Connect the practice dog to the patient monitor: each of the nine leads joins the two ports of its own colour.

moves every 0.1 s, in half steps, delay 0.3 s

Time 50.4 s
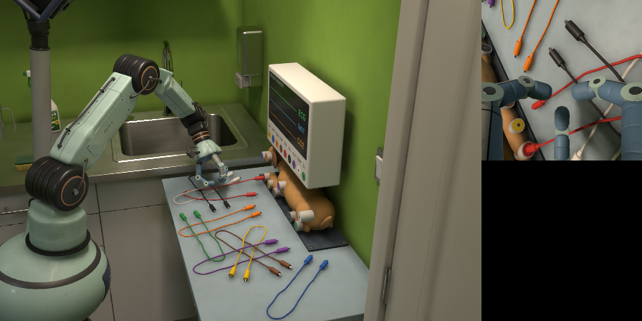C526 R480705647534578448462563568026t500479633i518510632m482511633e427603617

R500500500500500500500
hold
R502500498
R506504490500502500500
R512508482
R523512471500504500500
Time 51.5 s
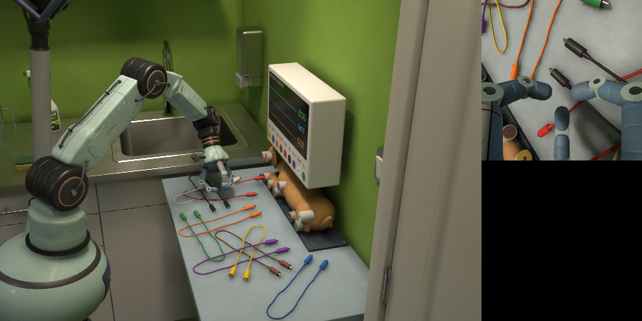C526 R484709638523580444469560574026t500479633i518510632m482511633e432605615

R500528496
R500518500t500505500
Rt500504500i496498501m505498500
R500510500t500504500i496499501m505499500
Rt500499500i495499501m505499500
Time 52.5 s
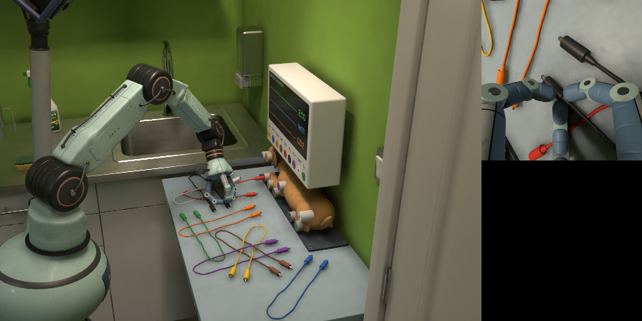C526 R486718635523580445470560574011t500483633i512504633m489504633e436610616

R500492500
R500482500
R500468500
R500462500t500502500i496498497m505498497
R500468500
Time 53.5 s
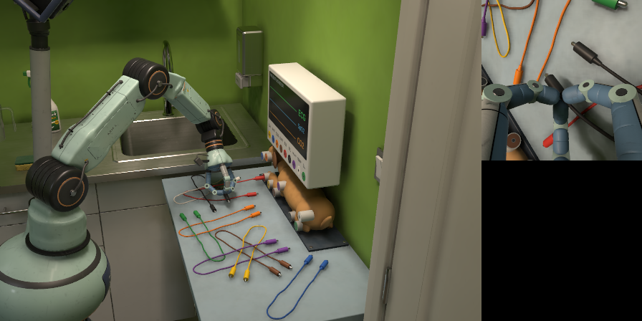C526 R486709635523580444470560574005t500488631i509504632m491504632e434605613

R500490498500498500500t500504498i491496494m509496494
R502480496498496498500t500507496i487494491m513494490
R506474490494486494500t500508495i486493489m514493489
R512476480488474492500t500506497i486494489m514494489
R517488472482462488500m515494489
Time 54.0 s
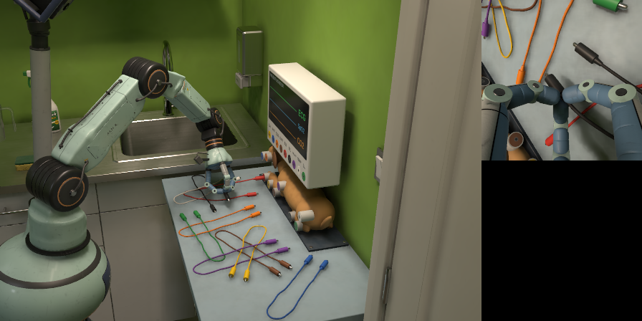C526 R487707635523580444470560574003t500491630i509503632m492503633e434604613

R523500467478450485500
R527506461478444487500i485494489
R529506459480444492500
R531508455482442494500
R533508453482440498500
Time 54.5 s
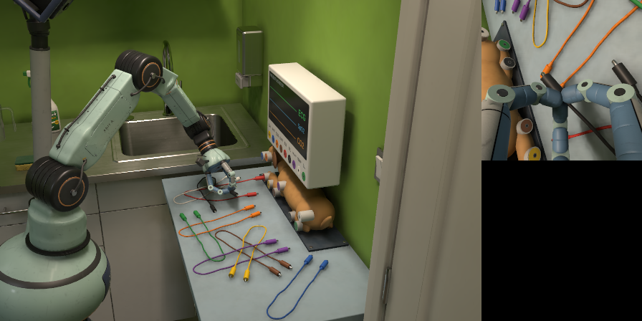C526 R492704628550568446455573551001t500492629i509503633m492503633e430598610

R533508449486442502500
R535508449488444506500
R537508447490446508500
R537508447492450510500
R537508449492454512500
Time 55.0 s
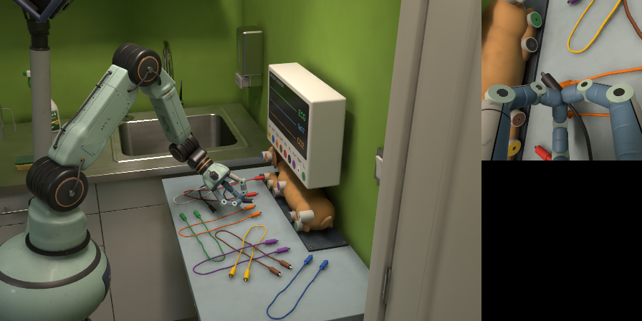C526 R502706616575560471440580510001t500492630i509503633m492503633e431592601

R537508453492456512500
R539512459492464510500
R541516471494474506500
R544518489496484504500
R546518503
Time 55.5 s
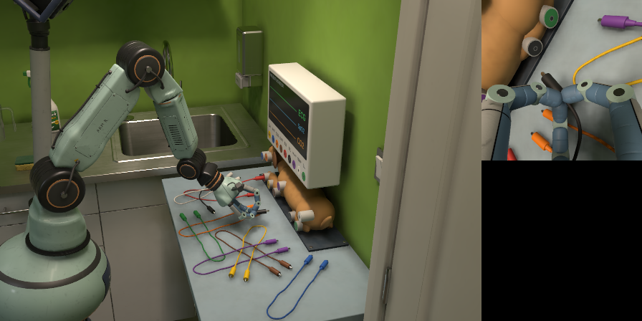C526 R513708602575566499436573475001t500492630i509503633m491503633e437587584

R536516507
R522510507
R510504504
hold
hold
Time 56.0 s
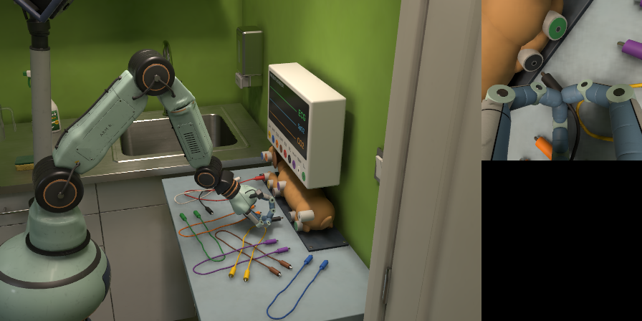C526 R523713601573568505436570467001t500492630i509503633m491503633e444591580

R504494498500498498500
R510490498
R512490500500500496500
R514494502
R512502504
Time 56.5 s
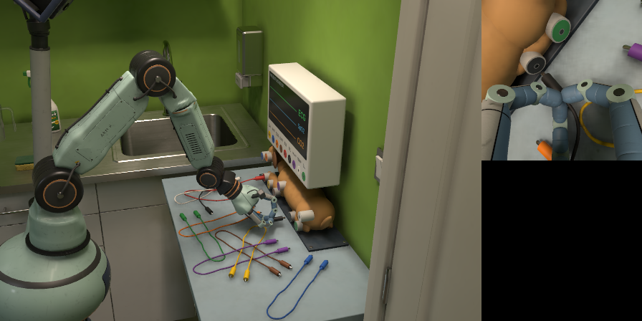C526 R525713601573568505437571467001t500492630i509503633m491503633e445592581

R512506504
R510504504
R512500504
R518498504t500506497i485493488
R526498507
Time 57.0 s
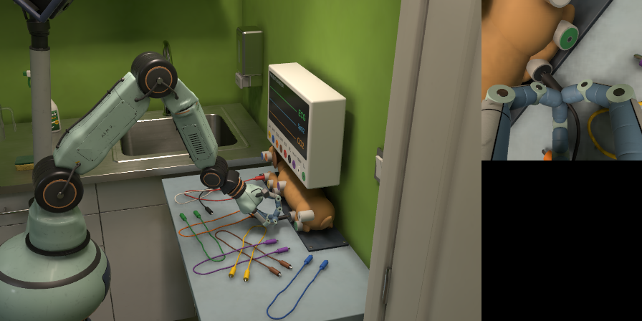C526 R528713602574567505438571467001t500493629i509503633m491503633e446593581

R528500507m516493488
R530498507m516492488
R532498507
R532500507
R524502505
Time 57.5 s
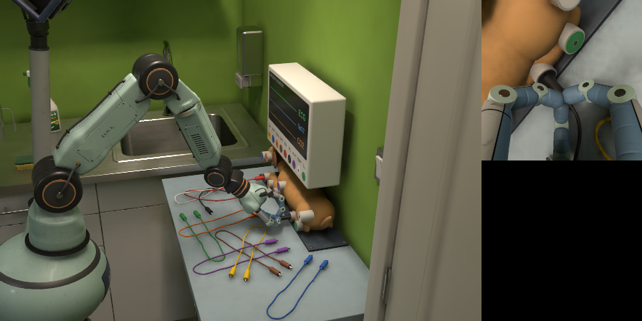C526 R530712603574567505438571467001t500494629i509505633m491505633e447594581

R516502502
R508502500
R500502498
R500500498
hold
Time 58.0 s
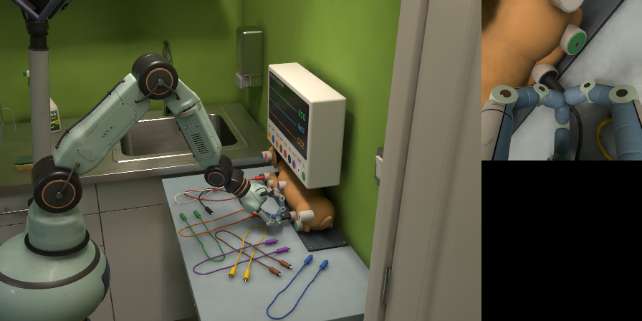C526 R531712603574567505438571467001t500495629i509506632m492506633e447594581

R504500500
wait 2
R502500500
Rt500501498i490495491m510495491
R498500498t500493502i500502497m499502497
R496498498t500487503i508506499m491506499
R492498498t500488503i509508500m490508500
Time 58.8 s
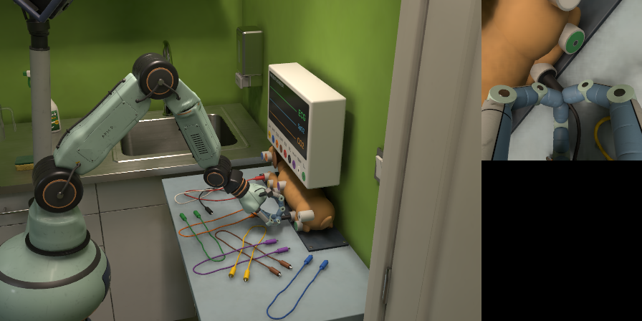C526 R530712603574567505438571467001t500493630i509504633m492504633e446593581

R488496498t500492501i509506501
R480488494i504502501m496503501
R472476491t500499500m499501500
R466464489498500502500
R464460485494502504500
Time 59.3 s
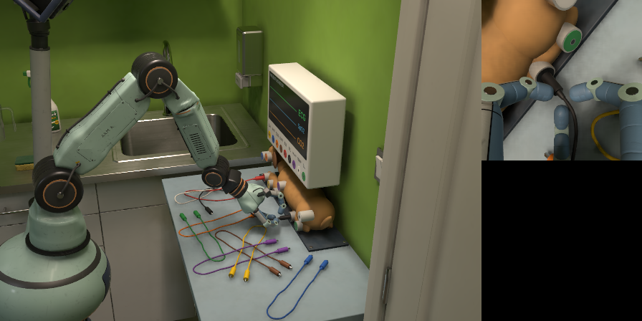C526 R529712602575566505438572467023t500480632i517510632m483510632e446593581

R472468481490504508500
R480482480486506512500
R488494480486504518500
R492500480490504520500
R494502480493504522500
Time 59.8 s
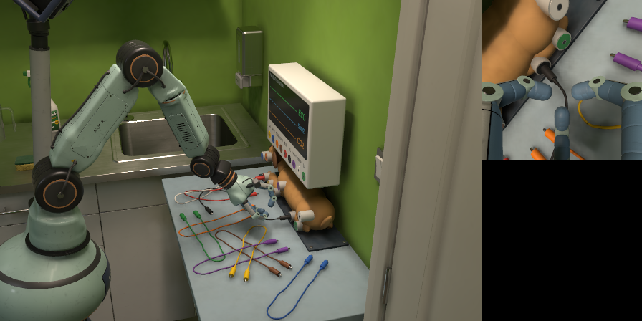C526 R520703598573569501436568465026t500479632i518510633m482511632e437584578

R493502478497502522500
R491504474503500522500
R489506468512498520500
R485508456522496517500
R479510446528496513500
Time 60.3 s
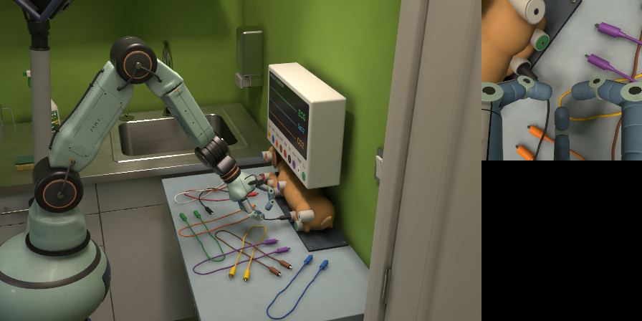C526 R517703593559580493424553462026t500479632i518510633m482511632e434581575

R481508456522496507500
R489504470514498500500
R493504476512500496500
R493502476512500492500
R491502476510500492500
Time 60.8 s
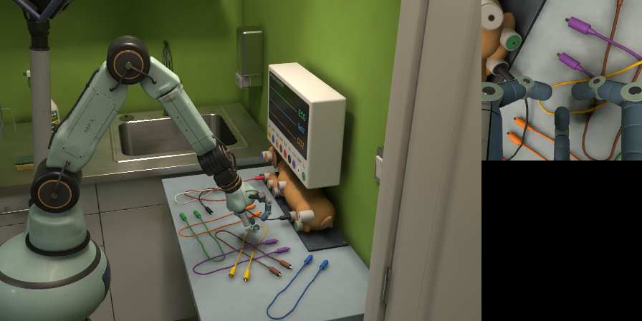C526 R513705582548587510418548469026t500479632i518510633m482511632e433579565

R491502476506500492500
R493502476504500490500
R494502480502502490500
R496502486500502492500
hold
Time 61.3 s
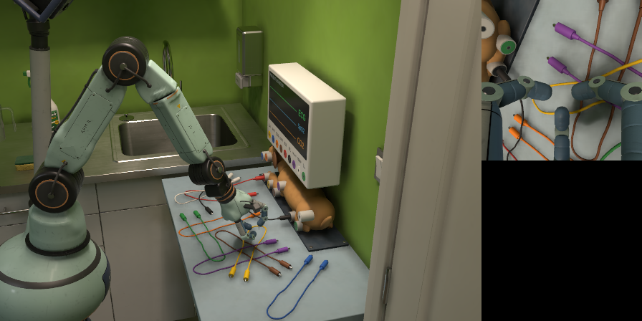C526 R511705575552583519421556473026t500479632i518510633m482511632e433578561

R500500498
R500500500498500500500
hold
hold
R510502504500498500500
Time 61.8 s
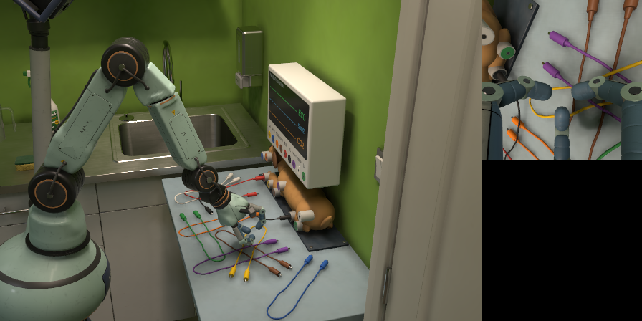C526 R511706572557580519424560475026t500479632i518510633m482511632e433578559

R520506510502496500500
R532514517502494500500
R538520521500492500500
R534530519500494500500
R526536513500496500500
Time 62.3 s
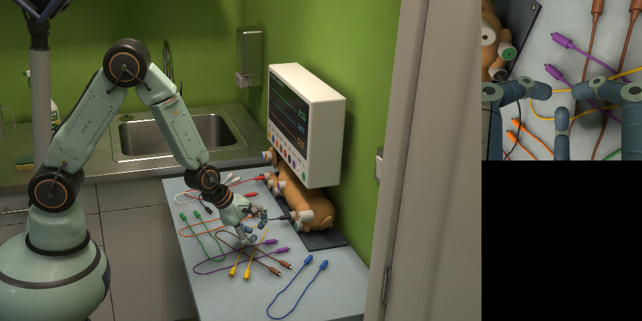C526 R513706573557580520425560473026t500479632i518510633m482511632e435579560

R516536506
R508532502t500505500i496498500m504497500
R502524500
R500514500t500505500i495498500m504497500
R498508500t500504500i495498500m504498500
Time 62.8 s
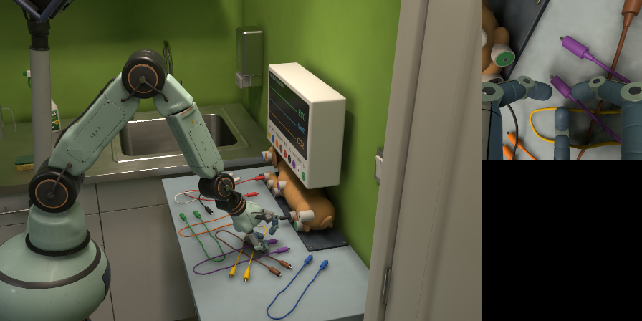C526 R520714577556580522426560470026t500479632i518510633m482511632e444587561

Rt500499500m504499501
Ri495499500m504500501
Ri495499500m505499501
Rt500501500i498501499m502501500
R500504500t500504498i496499497m504500497
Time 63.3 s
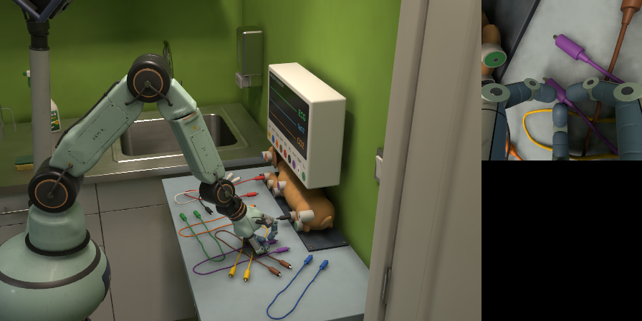C526 R520717577556580522426560470013t500485632i513506633m487505632e447589561

R500502500t500505498i495499496m505499496
R498498500
R498488500m504500498
R498478498
R498468498i496499498
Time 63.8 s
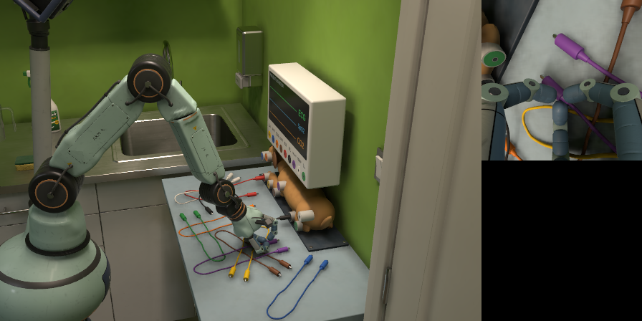C526 R520718577556580522426560470008t500486631i510504632m490504631e447589561

R498464500t500501500
R498468500
R498478500m504499498
Rt500501500i496498498
R500496500
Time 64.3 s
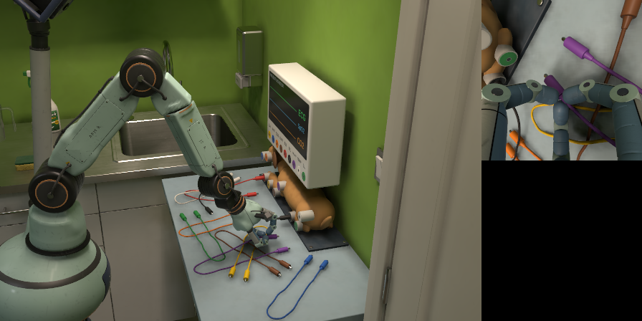C526 R520711577556580522426560470006t500488631i510505631m491504631e442585561

hold
R500500500t500501500
Ri495499498m504498498
hold
Rt500501500m505498498
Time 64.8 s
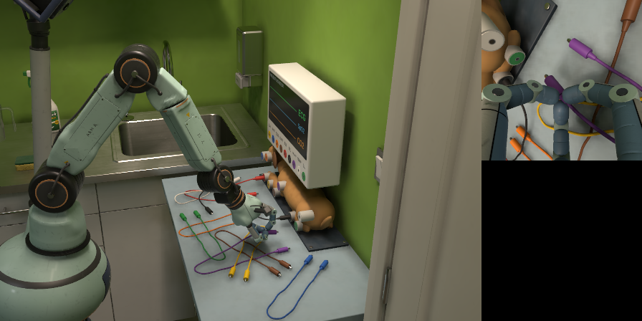C526 R520708577556580522426560470006t500488631i510504632m491505631e440583561

hold
R500496500t500503499i493497496m507497496
R500488502502500500500t500507497i489495492m511494492
R498478512504500500500t500508495i486493489m514493489
R491472532510502500500
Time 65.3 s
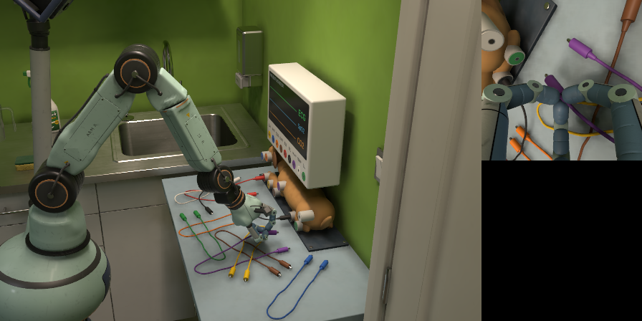C526 R520708577556580522426560470005t500489631i509504632m491504632e440583561

R487470556516506498500t500506497
R480476582524508499500m514494489
R474482601530508501500i485494489
R471486609532508501500m515493489
R473490607530510499500
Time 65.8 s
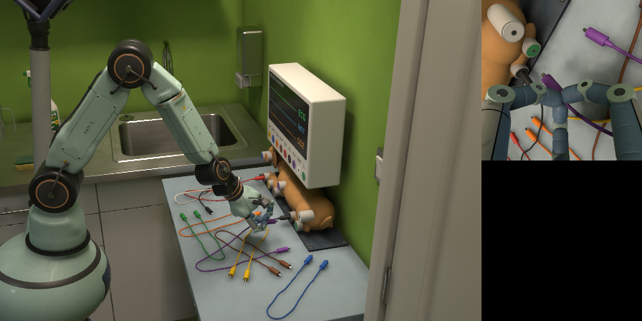C526 R518702584557578527426562476001t500492629i509503632m491503632e435580562

R475490607528510499500
R480494600526508501500
R492498584522506501500
R511506560514504498500
R527514537
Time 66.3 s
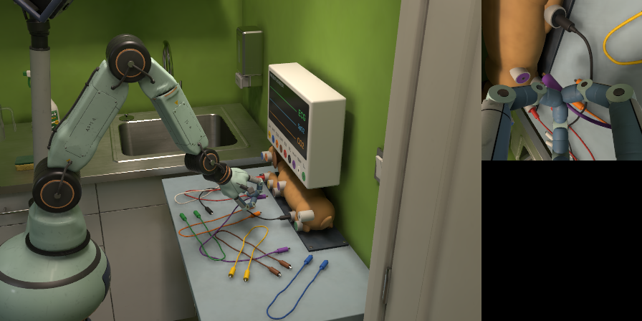C526 R511698613560568542425566501001t500493630i509503633m491503633e432579571

R534516521504500500500
R528512509
R518508504
R508502502
R502500500
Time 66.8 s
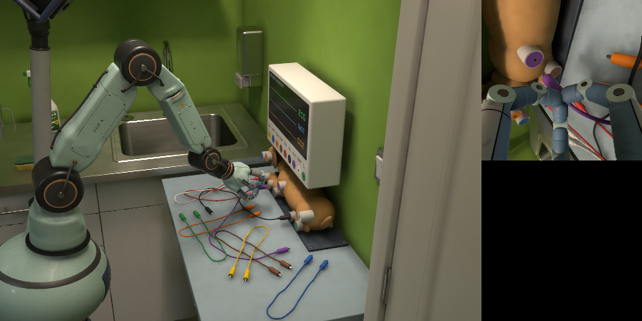C526 R514700629562563547425565511001t500493630i509503633m491503633e437584578

hold
hold
hold
hold
hold
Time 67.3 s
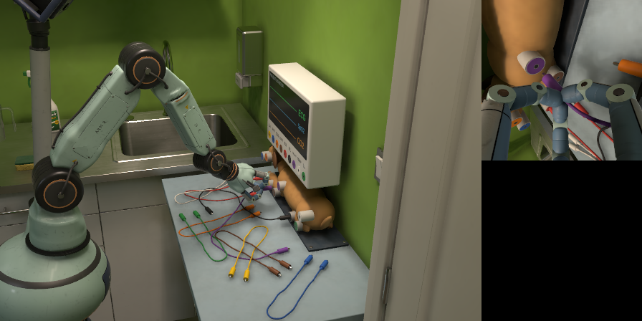C526 R517701629562563548425565511001t500493630i509503633m491503633e439586579

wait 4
R506498498
R512496498498498500500
R514496500
R514500504
R512502508
R510502510
R510500506
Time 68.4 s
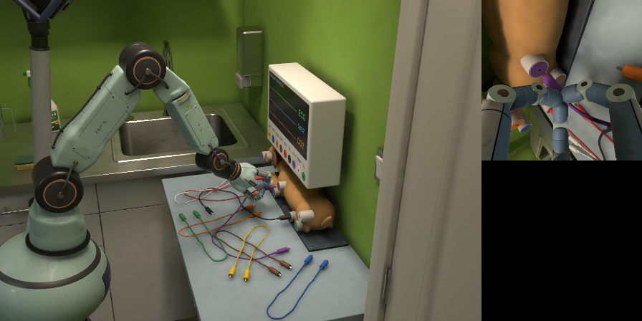C526 R519700629561563547425565510001t500493630i509503633m492503633e439586578

R514498502
R520498504
R526498507
R532498509
R538498511t500505497
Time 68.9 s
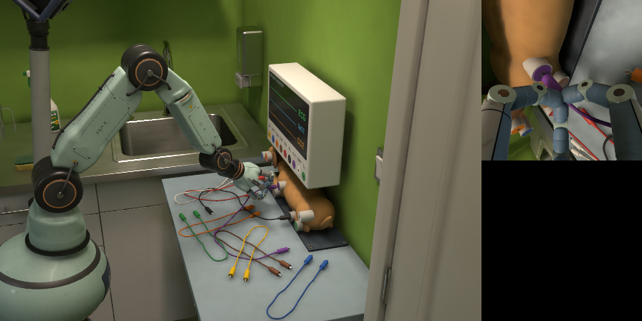C526 R521701630561563547425565510001t500493629i509504633m492504633e440587579

R532502511
R532502511
R524502509
R516504506t500503499
R508504504
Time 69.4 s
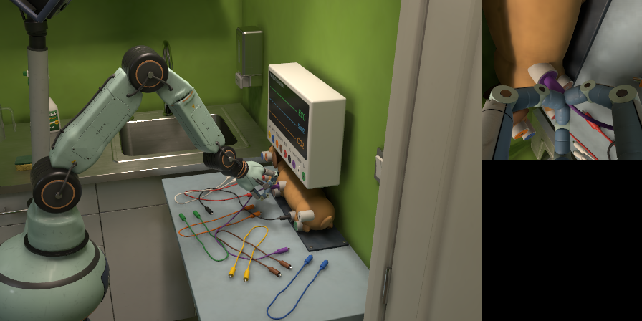C526 R523700631561564547424565510001t500496628i509506632m491507632e442589579

R500504502
hold
hold
hold
R504502502t500503498i487493490m513492490
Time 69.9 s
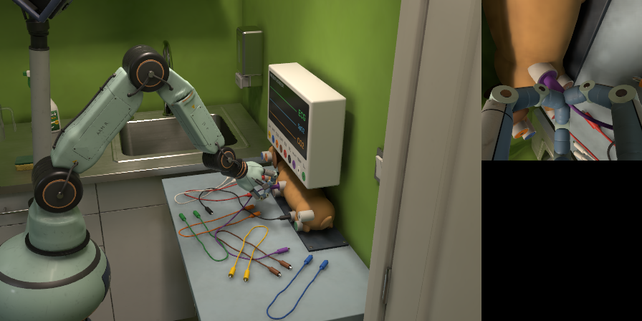C526 R523700630561563547425565510001t500495629i509505633m491505633e441588579

R502502502t500496501i495498495m505497495
R500502502t500488503i505504499m494503499
R498500500t500486504i509506500m491506500
R494498500t500487504i510507501m490507501
R490496498i506504501m494504501
R480488496t500498500
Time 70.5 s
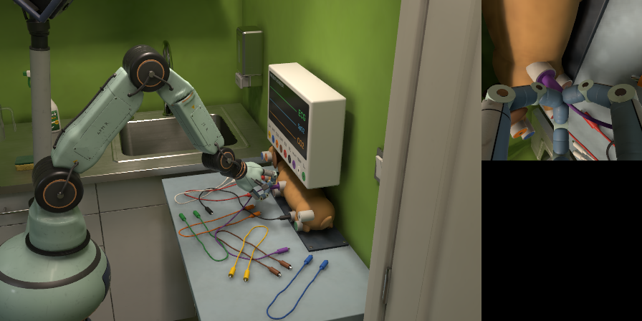C526 R523701631561563547425565510004t500491629i509504632m491504632e441588579

R472478491t500501499
R466468483500504504500
R469466471498508510500t500501500
R479478450496518520500
R496494428493530528500
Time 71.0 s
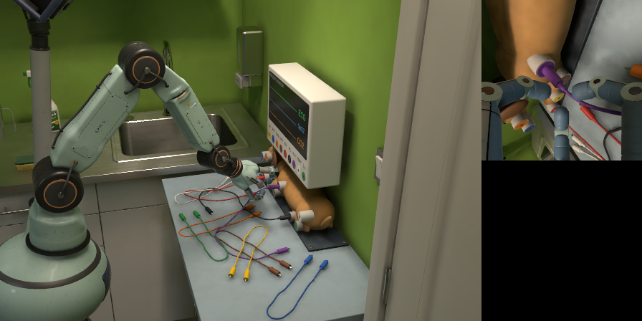C526 R519698629561563548425565510026t500479633i518511633m482510633e438585578

R508510410489540532500
R514518404487546532500
R512516422487540526500
R509512440488532518500
R511510448488528514500
